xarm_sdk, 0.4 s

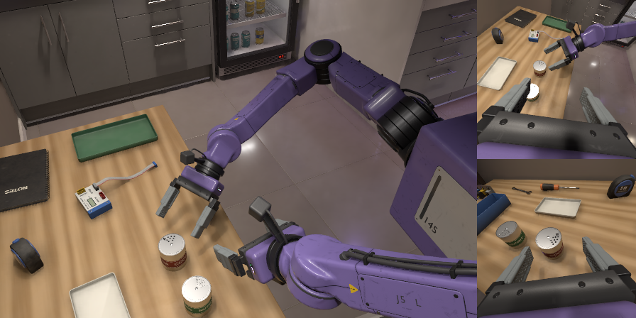R 555 -335 82, 70 49 -53, 57 -82 0, 94. L 471 -132 237, 19 -78 -60, -97 -23 0, 94. Camera 631 266 829, -25 -69 -68, -94 35 0
right.set_servo_cartesian([555.2, -335.5, 82.4, 179.9, -58.3, 35.1])
right.set_gripper_position(849)
left.set_servo_cartesian([471.1, -132.3, 237.0, -179.9, -53.2, -76.7])
left.set_gripper_position(849)

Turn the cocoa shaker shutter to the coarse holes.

right.set_servo_cartesian([574.0, -371.4, 145.9, 180.0, -58.1, 34.9])
left.set_servo_cartesian([471.6, -132.3, 236.8, -180.0, -53.1, -76.6])
